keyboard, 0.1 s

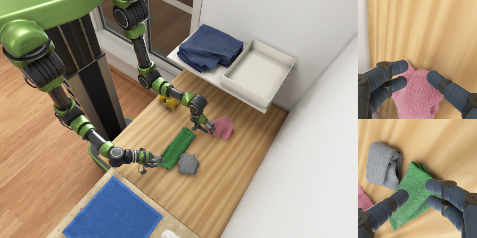R -51 1153 426, 60 79 9, -78 61 -12, 21, tips 0 -20 146, 12 18 146, -12 19 146. L 231 1148 618, 60 75 -28, -66 66 36, 23, tips 0 21 145, 12 -20 146, -12 -20 146. Base. Camera 1241, 4 85 52, 100 -5 0

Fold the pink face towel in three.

R> x1 L> d5 r2 s2 i2 e4
